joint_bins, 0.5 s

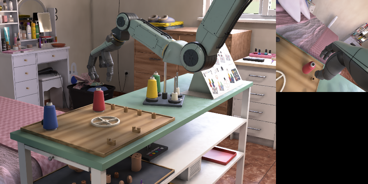R joints 7 22 92 3 -77 -5, 716 -43 156, 0 0 -100, 100 -2 0, 58, tips 20 17 149, 30 95 150, 8 95 150, -13 49 79. Torso joints 752. Base. Camera -245 1083 464, 55 -80 -25, -82 -57 1

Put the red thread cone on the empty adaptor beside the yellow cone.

125 126 123 126 134 131 131 128 128 128 128 128 128 128 128 128 128 128 128 128 128 128 128
